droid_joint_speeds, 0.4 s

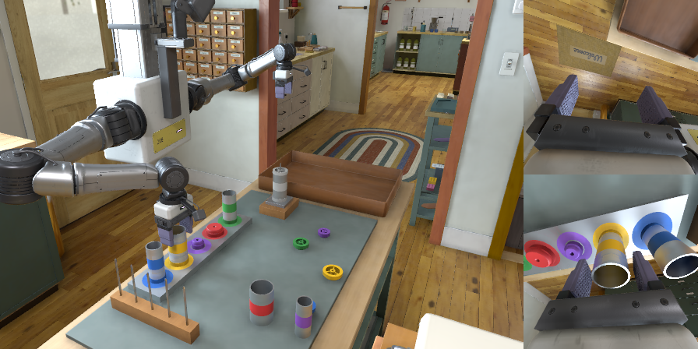R joints 103 85 -112 132 -95 82 57, 344 -387 940, 0 0 -100, -17 -99 0, 65. L joints -8 89 35 113 100 -115 24, 345 517 1135, 0 0 -100, 0 -100 0, 94. Torso joints 459. Base. Camera 878 -1160 1513, -32 86 -40, 93 36 0

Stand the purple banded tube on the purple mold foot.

[0.01, 0.00, 0.02, 0.00, 0.02, 0.02, 0.00, 0.31, 0.00, 0.00, 0.00, 0.00, 0.00, 0.00, 0.00, 0.00, 0.000, 0.000, 0.000, 0.000]
